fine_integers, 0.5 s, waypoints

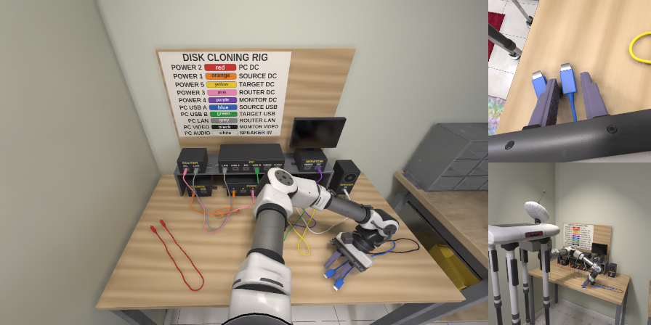R 559 -236 16, -38 49 -78, 80 59 -2, 28. Base. Camera 255 14 675, 78 13 -61, 16 -99 0
55894,-23635,1583,-11353,-22353,-3778,2804,0,0,0

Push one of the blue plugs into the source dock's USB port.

55818,-23607,1781,-11382,-22359,-3700,0,-8,-1,-2
